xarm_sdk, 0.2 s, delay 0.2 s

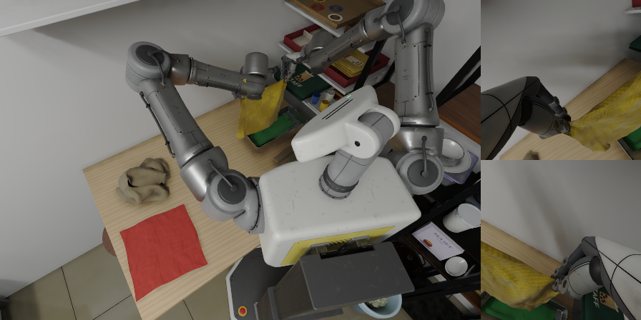R 733 -112 356, -6 13 -99, 91 41 -1, 0, tips 17 43 135, 26 53 136, 7 53 136, -11 51 131. L 636 101 375, -1 1 -100, -93 -37 0, 0, tips 17 -41 136, 25 -54 136, 7 -54 137, -11 -51 131. Base. Camera -163 246 1087, 55 -10 -83, -16 -99 2
right.set_servo_cartesian([732.7, -111.7, 356.1, -179.7, -8.0, 114.0])
right.set_gripper_position(0)
right.move_thumb(17.2, 43.1, 135.0)
right.move_index(26.2, 53.4, 135.5)
right.move_middle(6.5, 52.8, 136.4)
right.move_ring(-11.2, 51.0, 130.9)
left.set_servo_cartesian([635.6, 100.9, 375.2, 179.9, 0.6, -68.5])
left.set_gripper_position(0)
left.move_thumb(16.9, -41.4, 135.6)
left.move_index(25.1, -53.9, 135.6)
left.move_middle(6.7, -54.2, 137.2)
left.move_ring(-11.5, -51.1, 131.1)
base.move(0.0, 0.0, 0.0)

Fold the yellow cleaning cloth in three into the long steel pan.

right.set_servo_cartesian([736.8, -121.1, 371.8, -179.8, -4.2, 114.5])
right.set_gripper_position(4)
right.move_thumb(19.0, 61.7, 128.5)
right.move_index(22.8, 43.5, 131.8)
right.move_middle(5.9, 45.8, 132.8)
right.move_ring(-11.2, 50.9, 130.8)
left.set_servo_cartesian([638.4, 96.3, 372.6, 180.1, 0.0, -69.2])
left.move_thumb(19.6, -61.9, 128.0)
left.move_index(22.0, -42.2, 130.8)
left.move_middle(6.3, -46.8, 133.3)
base.move(0.1, -0.1, 0.0)
